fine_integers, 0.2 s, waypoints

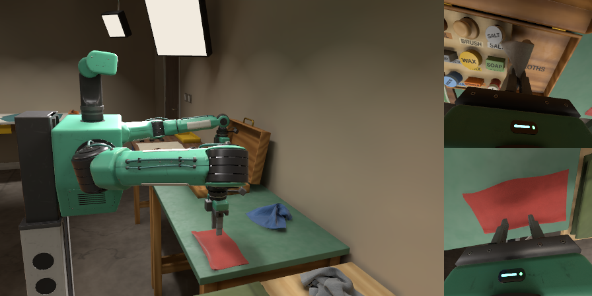R 470 -153 77, 0 0 -100, 3 -100 0, 44. L 685 508 161, -1 0 -100, 7 -100 0, 7. Base. Camera 150 -1209 648, 29 93 -24, 96 -29 3
46983,-15302,7732,31366,492,3,4425,68463,50799,16093,-31387,-1120,108,663,0,0,0

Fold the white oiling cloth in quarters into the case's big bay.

46979,-15311,7731,31372,492,4,4425,68475,50793,15850,-31309,-1117,107,528,7,4,-2
